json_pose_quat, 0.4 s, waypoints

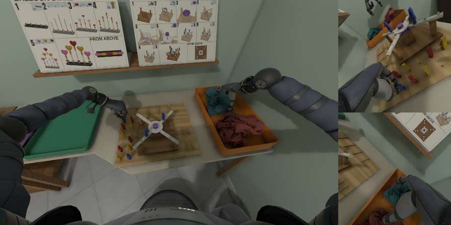R 564 -286 221, 0 1 -100, 95 32 0, 92, tips 15 -7 124, 24 101 125, 6 100 125, -10 40 66, -21 40 60. L 582 298 70, 0 0 -100, -18 98 0, 0, tips 15 -35 124, 16 -56 125, 6 -44 71, -10 -40 62, -21 -39 56. Base. Head 0 49. Camera 129 0 631, 66 0 -75, 0 -100 0
{"right": {"position": [0.564, -0.286, 0.221], "rotation": [0.002, -0.585, -0.811, -0.002], "gripper": 0.092, "thumb": [0.015, -0.007, 0.124], "index": [0.024, 0.101, 0.125], "middle": [0.006, 0.100, 0.125], "ring": [-0.010, 0.040, 0.066], "little": [-0.021, 0.040, 0.060]}, "left": {"position": [0.582, 0.298, 0.070], "rotation": [0.000, 0.091, -0.996, 0.000], "gripper": 0.000, "thumb": [0.015, -0.035, 0.124], "index": [0.016, -0.056, 0.125], "middle": [0.006, -0.044, 0.071], "ring": [-0.010, -0.040, 0.062], "little": [-0.021, -0.039, 0.056]}, "base": [0.000, 0.000, 0.000], "head": [0.000, 0.853]}

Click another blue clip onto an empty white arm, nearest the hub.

{"left": {"position": [0.576, 0.283, 0.138], "rotation": [-0.003, 0.053, -0.999, 0.000], "thumb": [0.016, -0.049, 0.119], "index": [0.018, -0.043, 0.120], "middle": [0.006, -0.044, 0.066], "ring": [-0.010, -0.041, 0.058], "little": [-0.021, -0.040, 0.053]}}
